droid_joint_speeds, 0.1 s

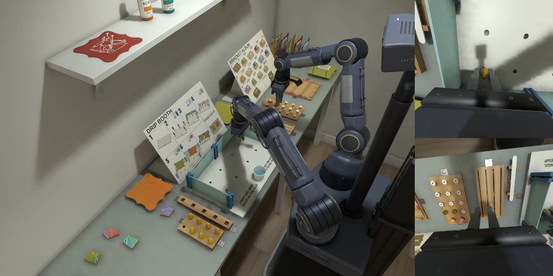R joints 2 19 -17 93 -15 63 -12, 447 -370 131, 0 1 -100, 0 100 1, 16. L joints -36 69 -1 57 -17 67 43, 528 -128 29, 0 0 -100, 0 100 0, 20. Torso joints 470. Base. Camera 12 834 1097, 43 -58 -69, -83 -55 -6

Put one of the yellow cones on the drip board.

[0.00, 0.00, 0.00, 0.00, 0.00, 0.00, 0.00, 0.86, 0.01, 0.03, -0.01, 0.07, -0.01, -0.10, 0.01, 1.00, 0.000, 0.000, 0.000, 0.00]
